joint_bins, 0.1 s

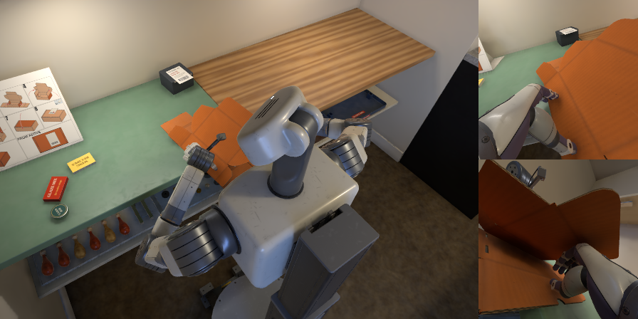R joints 36 56 -60 84 -6 44 62, 551 -184 877, 34 72 -61, 25 56 79, 16, tips 14 31 124, 21 62 125, 4 62 125, -13 63 122, -28 65 109. L joints 30 13 -50 115 7 -87 72, 496 -38 879, 7 -39 -92, -99 -14 -2, 96, tips 17 12 122, 21 -100 126, 4 -107 125, -13 -107 122, -28 -104 102. Torso joints 684. Base. Camera -240 344 1873, 51 -38 -77, -57 -82 3

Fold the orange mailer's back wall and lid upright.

128 129 128 130 128 127 128 73 128 128 128 128 128 128 128 128 128 128 128 128 128 128 128 129 130 132 134 132 125 127 255 128 128 128 128 127 127 129 128 128 128 128 128 128 128 128 128 128 128 128
